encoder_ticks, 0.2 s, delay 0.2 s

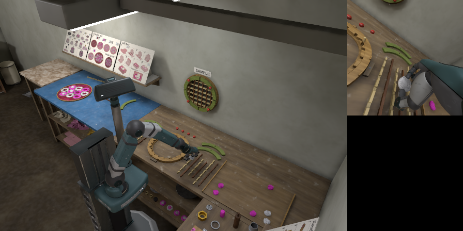R joints -68 22 115 7 0, 255 509 100, 0 0 -100, 39 92 0, 20, tips 17 22 106, 17 70 107, 6 45 62. Torso joints 514. Base. Camera 948 -541 1393, -51 63 -59, 78 63 -1
1280,2293,3355,2123,2051,20,17,22,106,17,70,107,6,45,62,514,0,0,2048

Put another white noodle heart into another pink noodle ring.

1279,2293,3355,2123,2051,5,17,27,105,18,65,106,7,45,62,514,-74,0,2048
